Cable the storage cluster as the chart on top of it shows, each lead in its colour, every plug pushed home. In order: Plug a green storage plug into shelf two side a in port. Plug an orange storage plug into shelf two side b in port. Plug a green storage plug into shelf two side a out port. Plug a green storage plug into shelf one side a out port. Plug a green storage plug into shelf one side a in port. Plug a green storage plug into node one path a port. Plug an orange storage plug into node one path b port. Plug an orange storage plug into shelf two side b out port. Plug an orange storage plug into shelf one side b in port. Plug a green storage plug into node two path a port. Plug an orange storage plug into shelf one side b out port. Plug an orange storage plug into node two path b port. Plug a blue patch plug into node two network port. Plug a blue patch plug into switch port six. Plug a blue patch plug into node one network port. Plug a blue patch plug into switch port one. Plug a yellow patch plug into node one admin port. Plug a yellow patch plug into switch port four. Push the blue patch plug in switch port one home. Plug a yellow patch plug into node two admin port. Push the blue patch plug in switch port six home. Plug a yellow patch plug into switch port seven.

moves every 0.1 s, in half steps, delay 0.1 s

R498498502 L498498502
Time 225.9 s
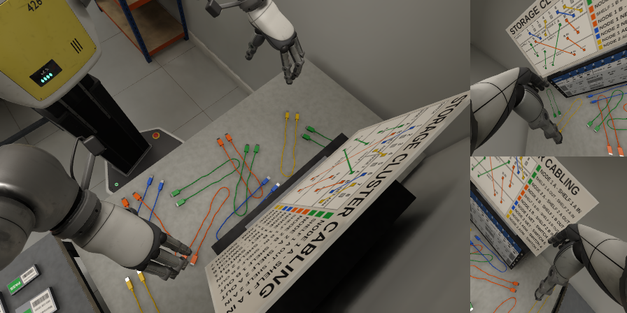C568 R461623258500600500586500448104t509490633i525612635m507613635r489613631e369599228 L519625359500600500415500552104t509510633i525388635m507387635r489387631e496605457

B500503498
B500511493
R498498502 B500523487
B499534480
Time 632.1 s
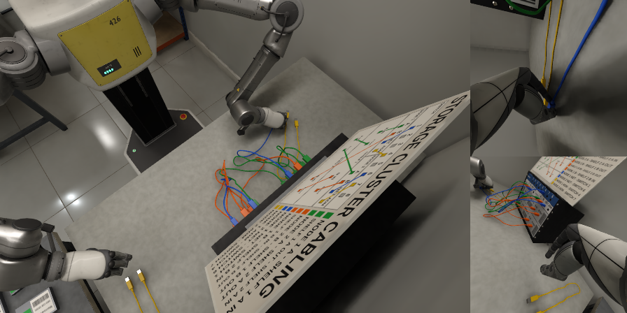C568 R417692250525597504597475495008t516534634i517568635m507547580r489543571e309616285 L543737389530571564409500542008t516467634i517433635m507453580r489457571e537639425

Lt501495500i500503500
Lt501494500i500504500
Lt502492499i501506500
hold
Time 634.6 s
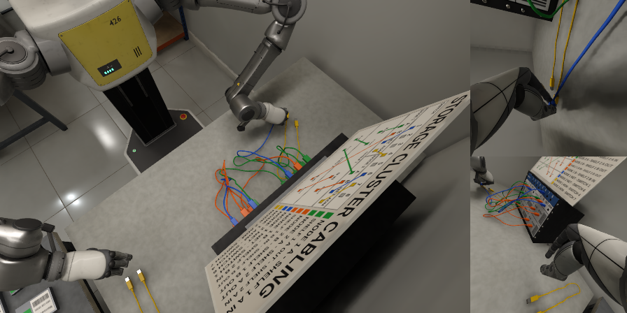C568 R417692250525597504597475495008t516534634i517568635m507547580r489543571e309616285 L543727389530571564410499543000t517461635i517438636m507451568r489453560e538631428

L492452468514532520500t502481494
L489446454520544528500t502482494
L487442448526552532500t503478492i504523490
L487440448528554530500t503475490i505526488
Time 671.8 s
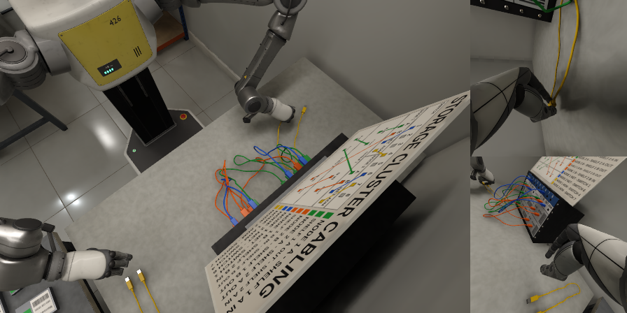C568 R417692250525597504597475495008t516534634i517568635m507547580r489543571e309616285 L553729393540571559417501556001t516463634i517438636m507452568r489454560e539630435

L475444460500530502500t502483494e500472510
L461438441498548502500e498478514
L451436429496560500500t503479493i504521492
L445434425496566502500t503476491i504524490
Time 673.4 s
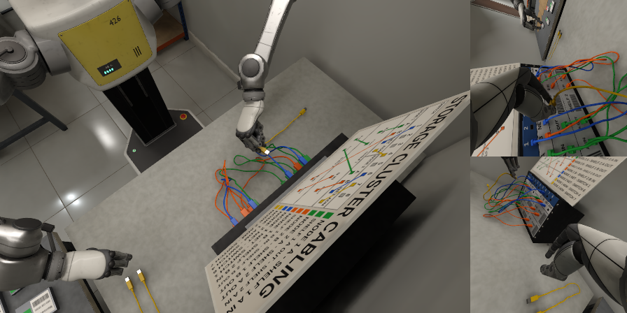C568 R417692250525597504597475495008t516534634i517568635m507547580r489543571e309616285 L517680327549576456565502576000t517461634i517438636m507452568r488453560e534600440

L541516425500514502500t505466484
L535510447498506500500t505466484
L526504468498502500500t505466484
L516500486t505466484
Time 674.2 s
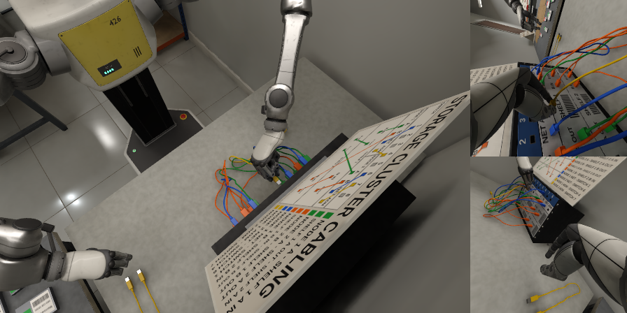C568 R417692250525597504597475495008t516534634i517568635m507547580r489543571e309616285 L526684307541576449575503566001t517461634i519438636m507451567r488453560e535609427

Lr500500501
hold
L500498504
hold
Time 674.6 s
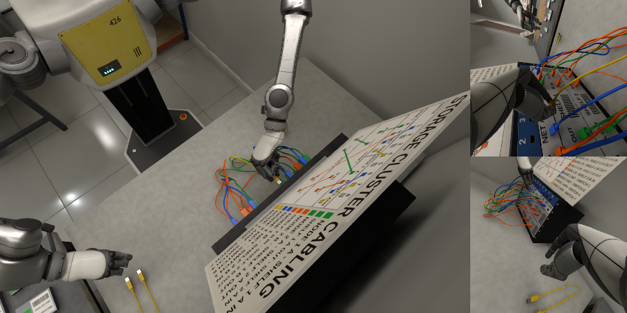C568 R417692250525597504597475495008t516534634i517568635m507547580r489543571e309616285 L526684308541576449575503566002t516462634i517438636m507451567r488453560e535609427

hold
hold
L502498502496500502500
L504498500492502502500
L508498500490502502500
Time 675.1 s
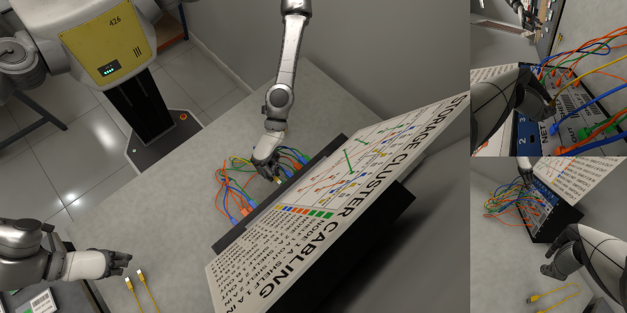C568 R417692250525597504597475495008t516534634i517568635m507547580r489543571e309616285 L526684307540575447576505565002t516462634i517438636m507451567r488453560e536612428

L508500498492502502500
L508500496
L508498494496500500500
L508498492
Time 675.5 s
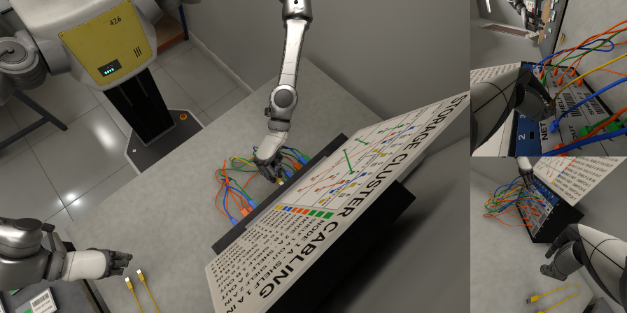C568 R417692250525597504597475495008t516534634i517568635m507547580r489543571e309616285 L528684306539573444576509564002t516462634i517438636m507451567r488453560e537617430

L506500494
L506498496t504480493i504521491m500501501
L508500496t504477492i504525490
Lt505474490i505528487
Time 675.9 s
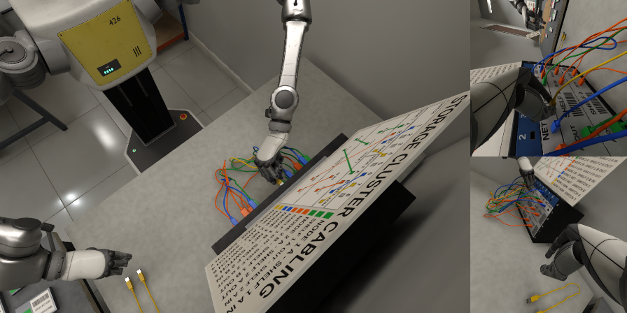C568 R417692250525597504597475495008t516534634i517568635m507547580r489543571e309616285 L529684305539573444576509564000t517461634i520437636m507451568r488453560e537618429

Lt505471488i503532484
Lt505470487i504537481
Lt505469485i507537480
Lt505468485
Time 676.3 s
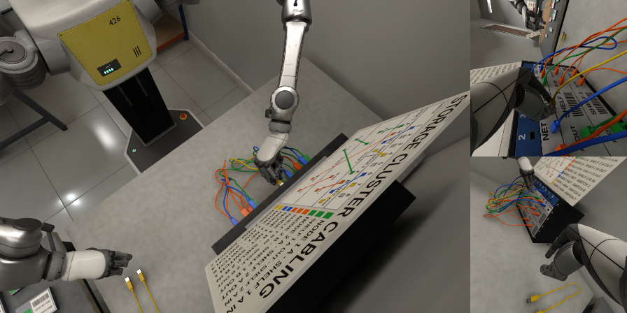C568 R417692250525597504597475495008t516534634i517568635m507547580r489543571e309616285 L528684305539573444576509564000t517460634i517437636m507452568r488453560e537618429

L504500500t506468485
hold
hold
L506498500
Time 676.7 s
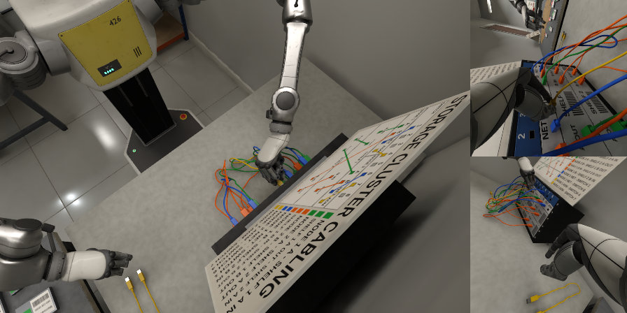C568 R417692250525597504597475495008t516534634i517568635m507547580r489543571e309616285 L529684304539573444576509564000t517461634i518438636m507452568r488453560e537618429

L512500496
L514500494
L516500492
hold
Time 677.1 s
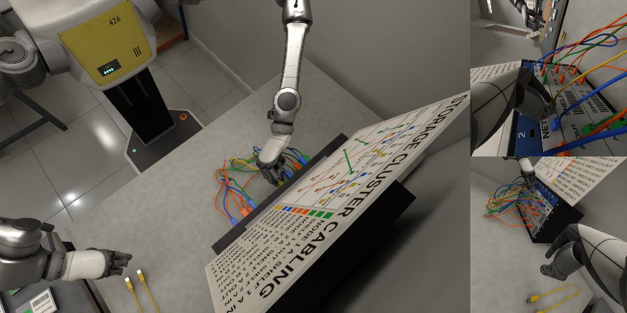C568 R417692250525597504597475495008t516534634i517568635m507547580r489543571e309616285 L530684304538573443576509564000t517461634i518438636m507452568r488453560e537618428

hold
L510502498
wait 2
L512502496
L514502494
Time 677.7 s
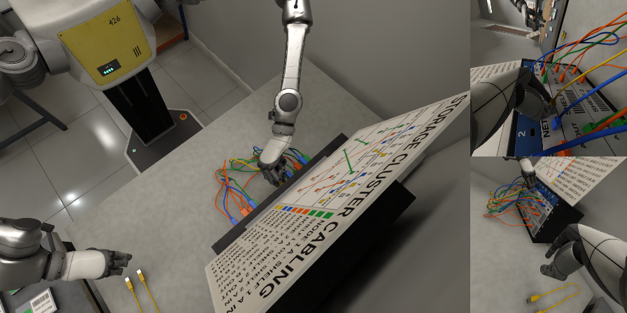C568 R417692250525597504597475495008t516534634i517568635m507547580r489543571e309616285 L531684303538573443576509564000t517461634i518438636m507452568r488453560e537618427

hold
hold
hold
L514502492
L516504490
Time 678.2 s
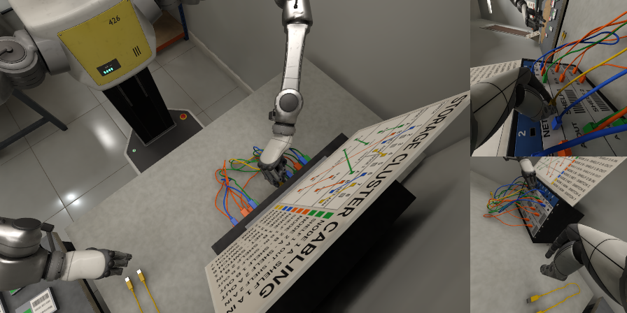C568 R417692250525597504597475495008t516534634i517568635m507547580r489543571e309616285 L531684303538573443577509564000t517461634i518438636m507452568r488453560e537619427

L516504490t504467484
Lt504467484
Lt504467484
Lt504467484
L514504492t504467484
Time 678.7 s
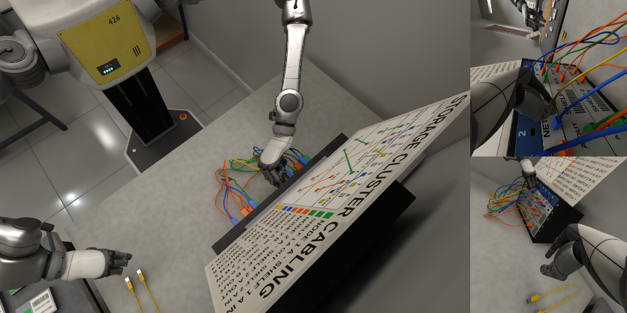C568 R417692250525597504597475495008t516534634i517568635m507547580r489543571e309616285 L531684303538573443577509564000t517461634i518438636m507452568r488453560e537619427

L506502500t504467484
L498498506t504466484
L498498506t504467484
Lt504466484
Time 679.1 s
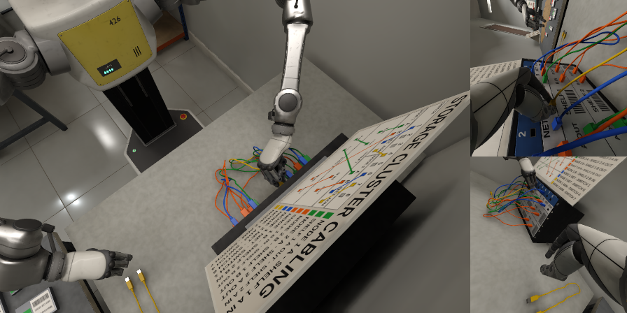C568 R417692249525597504597475495008t516534634i517568635m507547580r489543571e309616285 L531684303539573444576509564000t517461634i518438636m507452568r488453560e537618427

Lt504466484i507535481
Lt504466484
Lt503474489i505527487
Lt501491497i502510497
Lt500501500i501500500
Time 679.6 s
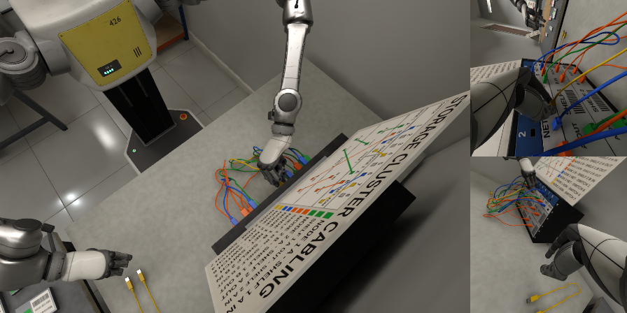C568 R417692249525597504597475495008t516534634i517568635m507547580r489543571e309616285 L531684303539573444576509564001t517462634i517438636m507452568r488453560e537618428

Li500499500
Lt500501500
Li500500499
Lt500503499i500498499
Lt499504500i499496499m500501503r500501503
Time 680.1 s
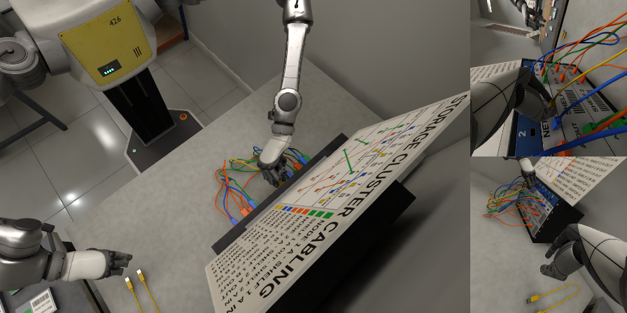C568 R417692250525597504597475495008t516534634i517568635m507547580r489543571e309616285 L531684303539573444576509564004t516464634i517435636m507452568r488453560e537618428

Lm500503505r501503507
Lt500501501i499498500m500501508r501503507
L496496504m500500504r501502507
L488486516i500501500m500500503
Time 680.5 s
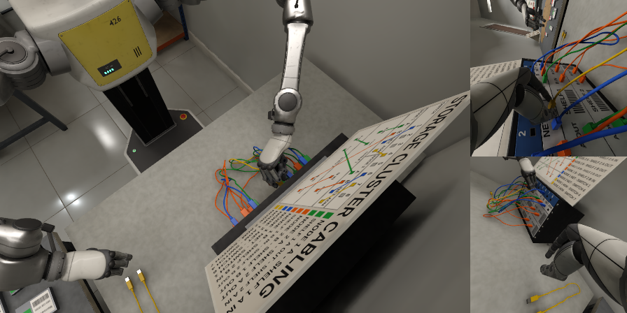C568 R417692250525597504597475495008t516534634i517568635m507547580r489543571e309616285 L531684303539573444576509564008t516467634i517431635m507454574r489456567e537618428

L480474532m500500502r500500503
L473464550502506500500
L471458568504514502500m500500502
L481460594510532504500m500500502r500500501
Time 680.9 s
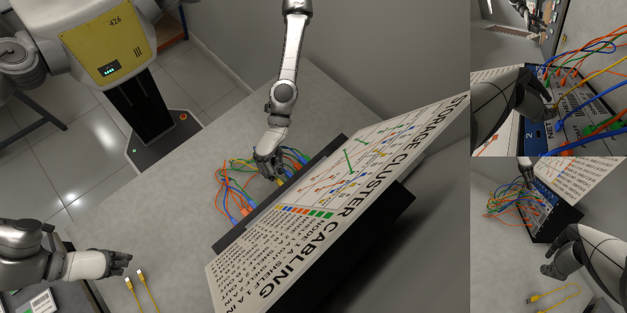C568 R417692250525597504597475495008t516534634i517568635m507547580r489543571e309616285 L526678311537573443578509562008t516467634i517432635m507454576r489456571e537610437

L496470616516550506500m500500502e493462572
L512492624520562506500m500500502e495482556
L526518620522568504500m500499502e498496524
L541546601524570502500
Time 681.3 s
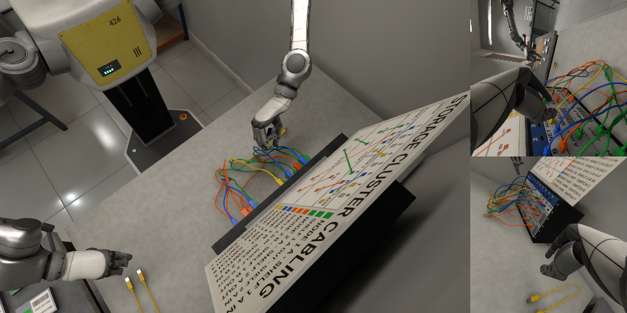C568 R417692250525597504597475495008t516534634i517568635m507547580r489543571e309616285 L525675335514580442595505530007t516466634i517432635m507454579r489456571e535604450

L551572583526570500500
L557590573526570496500
L559594569524570494500
L559596567522568490500e501552408
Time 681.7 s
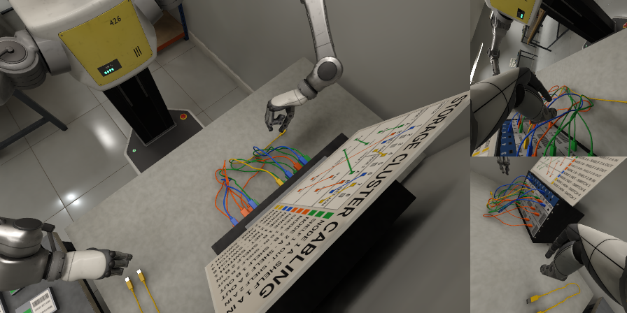C568 R417692250525597504597475495008t516534634i517568635m507547580r489543571e309616285 L533688351490588453599503486008t516466634i517432635m507453580r489456571e537610442

L555598565520564488500e497556412
L541596559516554488500e495554432
L527590550512544490500e495560456
L517570536508530492500e498554474
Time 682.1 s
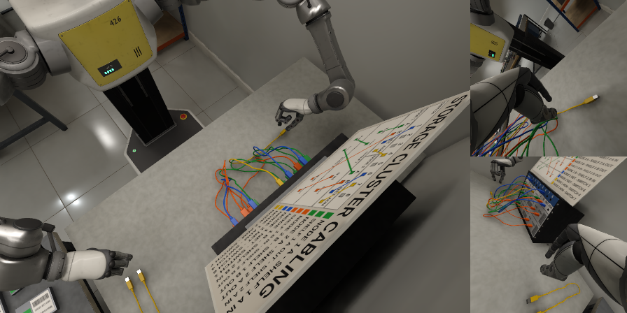C568 R417692250525597504597475495008t516534634i517568635m507547580r489543571e309616285 L544709366479594472582501443008t516466634i517432635m507453580r489456571e537621427

L508548524506518494500
L504524512
hold
hold
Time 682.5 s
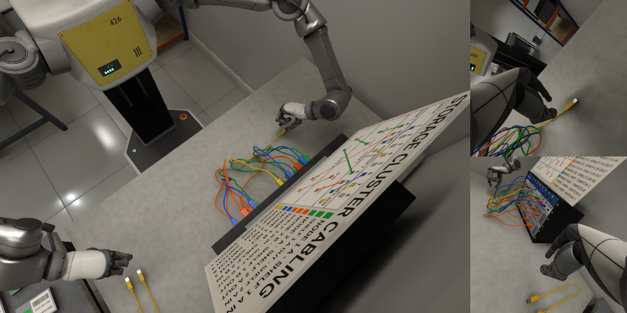C568 R417692250525597504597475495008t516534634i517568635m507547580r489543571e309616285 L547721371479595478573501431008t516466634i517432635m507453580r489456571e537628424

hold
L500518506t500502500i500498500
L502538508500502498500t499504500i499496500
L504554510
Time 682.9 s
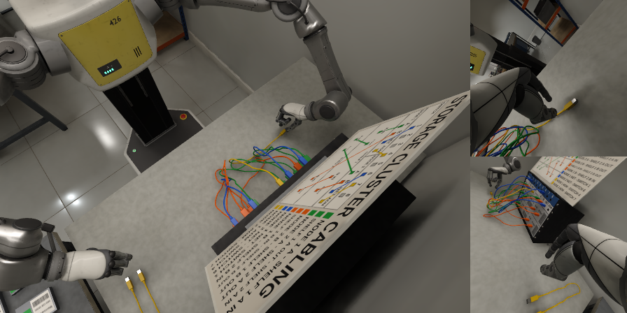C568 R417692250525597504597475495008t516534634i517568635m507547580r489543571e309616285 L547722371479595479573500431008t516467634i517432635m507453580r489456571e537629423

L504558508
L502550506i500499500
L500534504
L500516504
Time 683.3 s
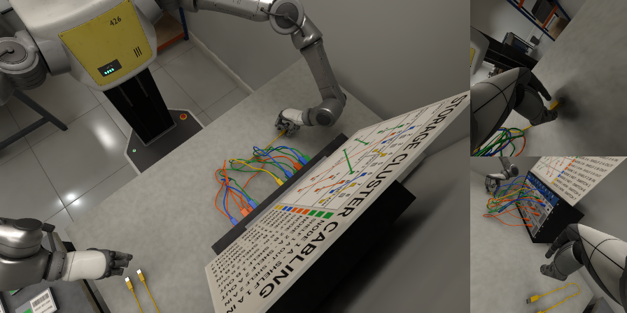C568 R417692250525597504597475495008t516534634i517568635m507547580r489543571e309616285 L548734373479596479572500431013t515470634i516428635m507453580r489456571e536638421

L498504502
Lt500501500
hold
Lt500498500i500500501
Lt501495500i500504500
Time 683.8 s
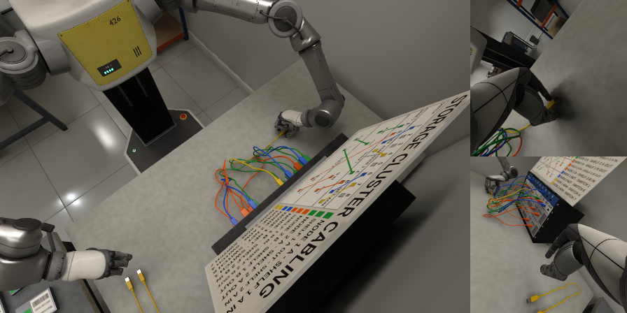C568 R417692250525597504597475495008t516534634i517568635m507547580r489543571e309616285 L548736373480596479572500431014t515471634i516429635m507453580r489456571e536639421

hold
Lt501494500i501506500
Lt501494500
Lt501493500i501507500
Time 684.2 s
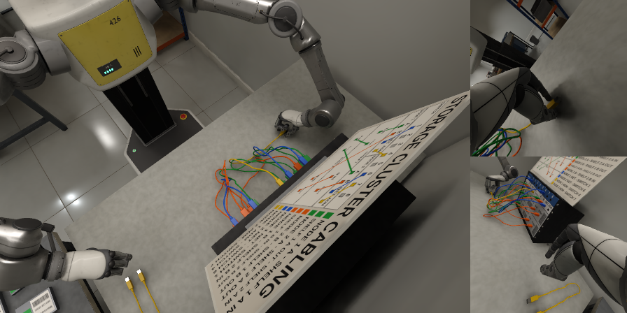C568 R417692250525597504597475495008t516534634i517568635m507547580r489543571e309616285 L548736373480596479572500431010t516467635i516430636m507453580r489456571e536639421

Lt501494499i501508499
Lt501494499i501509499
Lt501494500i501510499
Li501510499
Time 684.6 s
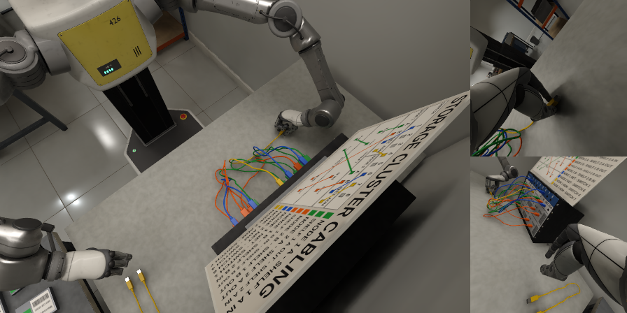C568 R417692250525597504597475495008t516534634i517568635m507547580r489543571e309616285 L548736373479596479572501431001t517460634i516432637m507453580r489456571e536640421

Lt501497500i502512498
Lt500496498i502513497
Lt502486494i504522492m500500498r500500498
Lt503477490i506531487m500500496r500500497
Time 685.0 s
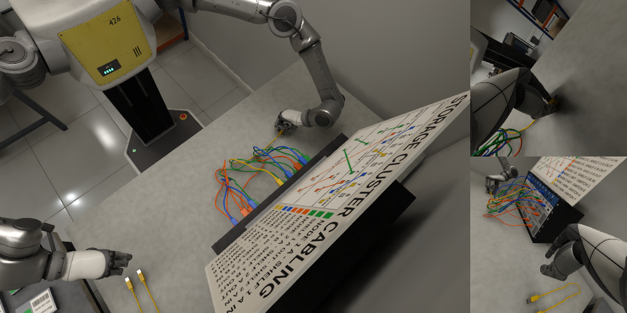C568 R417692250525597504597475495008t516534634i517568635m507547580r489543571e309616285 L548735373479596480572501431000t517458634i516433638m507453580r489456571e536640421

L502504498t503474489i507534485r500500497
L502494498t502476489m500500497r500500497
L500480500t502476489m500500497r500500497
L498470502t502478491i505529488m500500497r500500497
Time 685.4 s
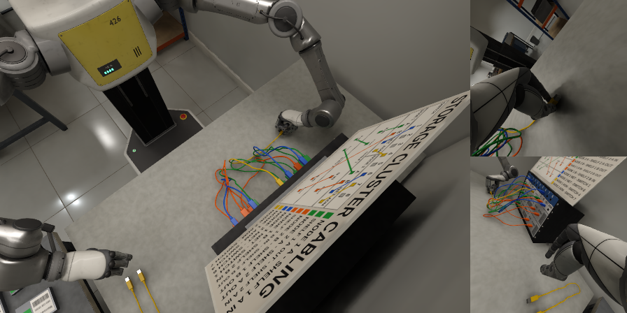C568 R417692249525597504597475495008t516534634i517568635m507547580r489543571e309616285 L548734373479596479572500431000t517457634i517436637m507453575r490456567e536638421

L498470502t501486495i504521492m500500497r500500497
L498480502t501489496i503517494m500500497r500499497
Lt501488496m500500497r500499497
Lt501487496m500500497r500499497
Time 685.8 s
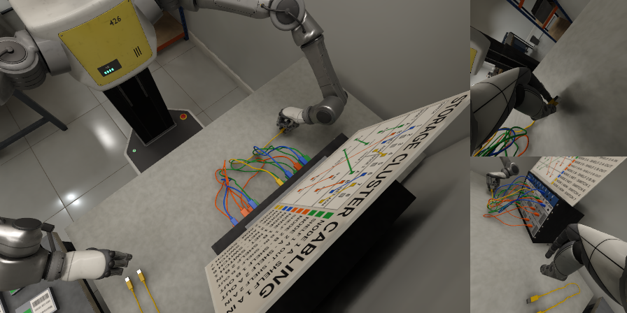C568 R417692250525597504597475495008t516534634i517568635m507547580r489543571e309616285 L548730373480596479572500431000t517459634i518437637m507453572r489456564e536635422

Lt502486495i502515495m500500497
L498496502t502485495m500499498r500499498
L498478502
L498462504
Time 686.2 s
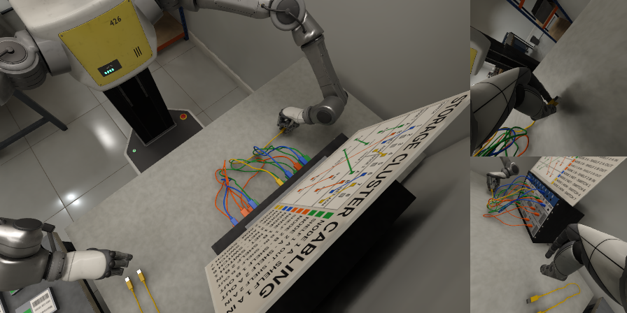C568 R417692250525597504597475495008t516534634i517568635m507547580r489543571e309616285 L548729372480596479572500431000t517459634i517437637m507452569r489454561e537634423

L496462508e502472504
L496474514
L494486524500498500500
L491496536500496500500
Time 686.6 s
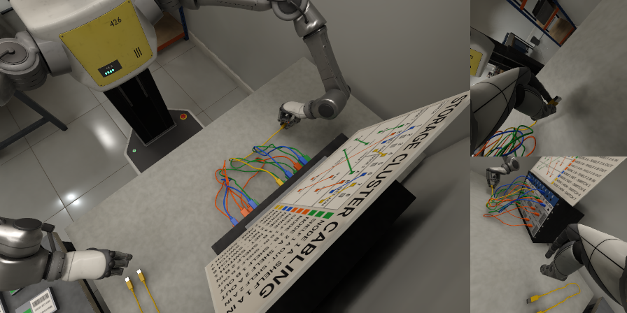C568 R417692250525597504597475495008t516534634i517568635m507547580r489543571e309616285 L548723375480596479572500431000t517459634i517437637m507452569r489454560e537629425

L485500562500492500500
L479500584500490502500
L479500584500492502500t503484494i503516494m500500499r499499500
L483502570500494500500t503481493i503519493
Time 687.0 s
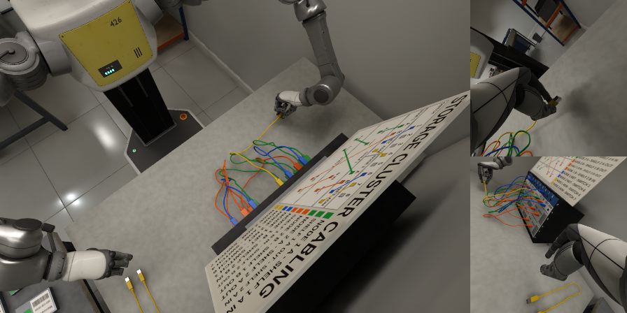C568 R417692250525597504597475495008t516534634i517568635m507547580r489543571e309616285 L544723388481596477576500435000t517459634i517437637m507452569r489454560e539624438

L489502546500494500500t503483494i502517494
L492502528t503486495i502515495
L494514522500498502500i502515495
L494530524500498502500
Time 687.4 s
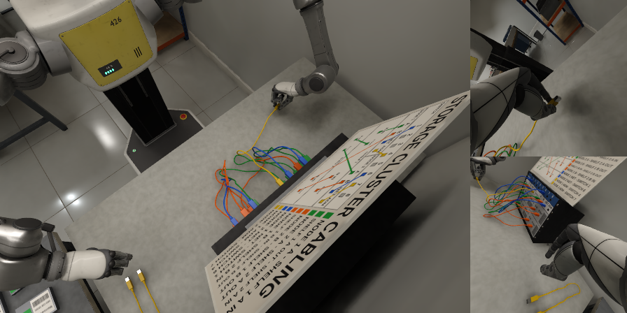C568 R417692250525597504597475495008t516534634i517568635m507547580r489543571e309616285 L542724397482596477578499438000t517459634i517436637m507452568r489453560e539622448

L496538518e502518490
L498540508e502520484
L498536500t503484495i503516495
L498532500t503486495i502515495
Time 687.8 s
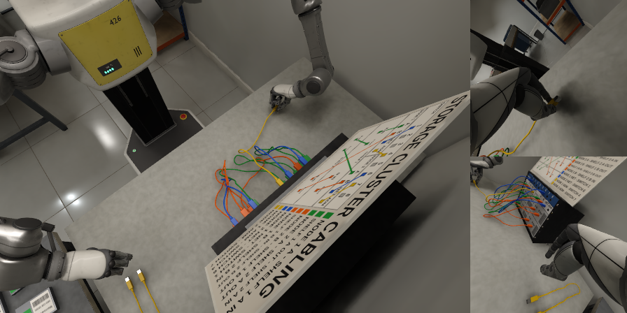C568 R417692250525597504597475495008t516534634i517568635m507547580r489543571e309616285 L542733400482595477579500438000t517459634i517437637m507452568r488453560e539626448

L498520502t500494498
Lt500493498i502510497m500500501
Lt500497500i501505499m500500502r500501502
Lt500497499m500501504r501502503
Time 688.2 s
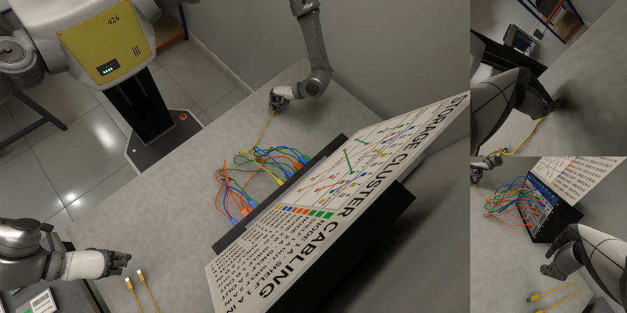C568 R417692250525597504597475495008t516534634i517568635m507547580r489543571e309616285 L541733400482595476579500439000t518455633i518444635m507452568r488453560e539628447

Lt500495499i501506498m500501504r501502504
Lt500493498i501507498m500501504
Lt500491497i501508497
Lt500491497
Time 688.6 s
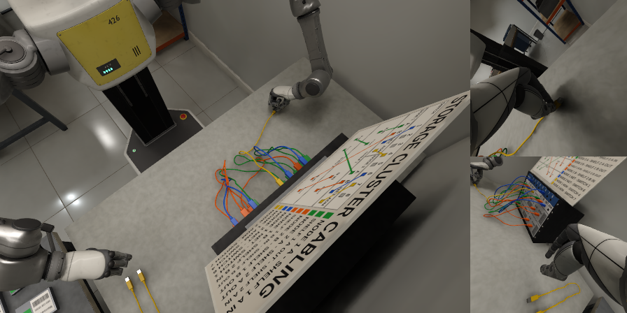C568 R417692250525597504597475495008t516534634i517568635m507547580r489543571e309616285 L541733400482595476579500438000t517456634i518445635m507453573r489455565e539628447

Lt500497498i501502498m500500502r500500502
Lt498507500i499491500m499500505r500501505
Lt497514501i498484501m499500506r500501506
Lt497516501i498483501
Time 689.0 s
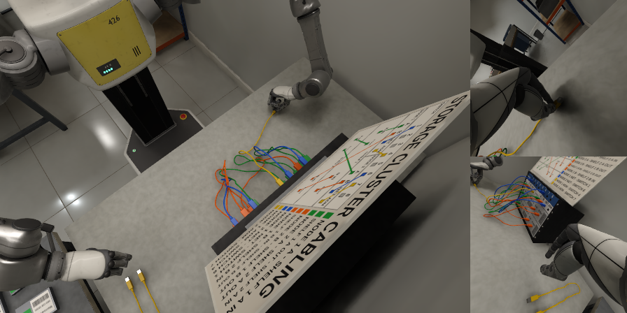C568 R417692250525597504597475495008t516534634i517568635m507547580r489543571e309616285 L541734400482595476579500438000t517457633i518443633m507453577r490456568e539628447

Lt498515501i498481503
Lt499505500i498485502m500500501
Li499496501
L498496502500500498500t500498500
